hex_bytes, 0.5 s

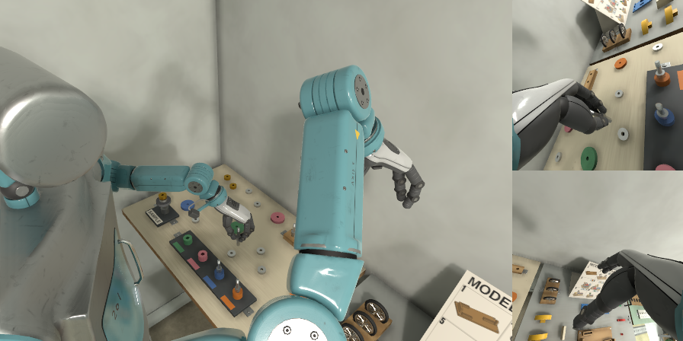R 201 375 440, 0 100 0, 98 0 22, 96, tips 15 -12 123, 21 106 124, 4 106 125. L -32 781 743, 1 100 0, -100 1 7, 8, tips 16 -37 124, 24 -58 125, 6 -61 125. Base. Camera 1670, 2 59 81, 100 -3 0

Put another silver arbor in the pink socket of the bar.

800800800800800800000800800800800800800800800800937C80885800800800FFF800800800800800800800800800800800800
